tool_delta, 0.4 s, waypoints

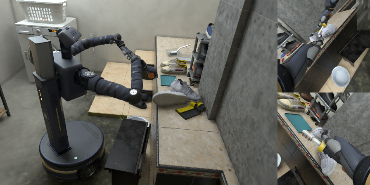R 145 731 1376, 20 98 3, 92 -20 33, 0, tips 65 96 78, 21 41 88, 5 38 83, -11 38 76, -28 42 68. L -62 708 1614, 4 98 -19, -84 14 52, 28, tips 55 -104 75, 26 -139 102, 4 -154 102, -18 -145 98, -40 -123 85. Base. Camera 1564, 3 53 85, 100 -6 0

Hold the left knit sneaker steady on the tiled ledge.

R500500500t499499502i500499494m500500492r500499495l500500498 L500500500500500500501t501500500i500497496m500501500r500500500l500500500 B497500508
